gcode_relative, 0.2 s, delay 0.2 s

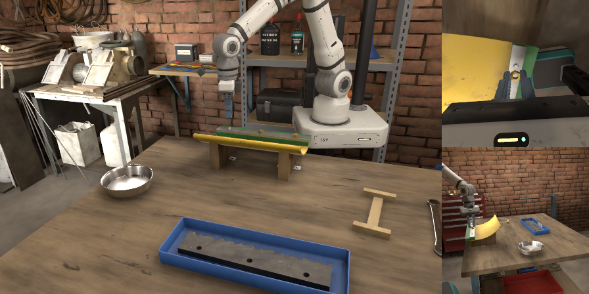R 330 -409 142, 0 0 -100, -100 7 0, 16. Base. Camera 1416 -352 529, -90 -7 -43, -6 100 -4

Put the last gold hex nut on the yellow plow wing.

G91 G1 X0.4 Y-0.1 Z-11.4 A0.0 B0.0 C0.0 S8.3
